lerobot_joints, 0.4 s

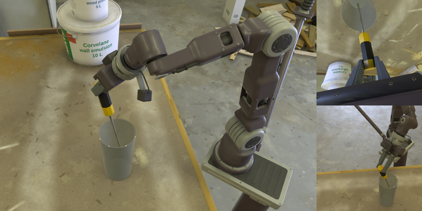R joints -55 4 -6 104 -36 57 74, 481 177 344, 58 -10 -81, 17 99 0, 29. Camera 100 615 878, 30 -63 -72, -86 -51 9
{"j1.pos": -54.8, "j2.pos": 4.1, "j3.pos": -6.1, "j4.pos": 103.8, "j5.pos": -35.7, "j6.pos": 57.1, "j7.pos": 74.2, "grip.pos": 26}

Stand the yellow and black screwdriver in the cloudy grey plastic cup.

{"j1.pos": -55.9, "j2.pos": 6.2, "j3.pos": -6.4, "j4.pos": 122.1, "j5.pos": -46.6, "j6.pos": 41.9, "j7.pos": 92.2, "grip.pos": 0}
